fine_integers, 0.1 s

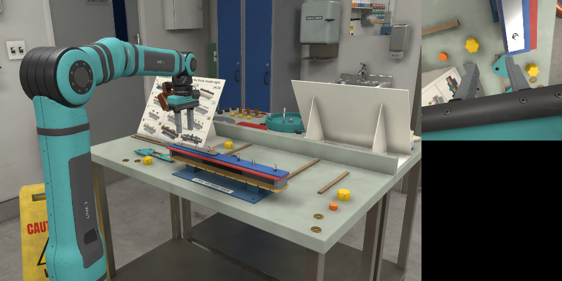R 628 41 129, -1 0 -100, -97 26 0, 44. Base. Camera -461 -635 477, 85 44 -30, 46 -89 -3
62788,4134,12944,19100,-24861,5,4449,0,0,0

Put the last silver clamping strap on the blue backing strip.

68257,9449,12506,19128,-24900,-24,4449,-10,-12,1
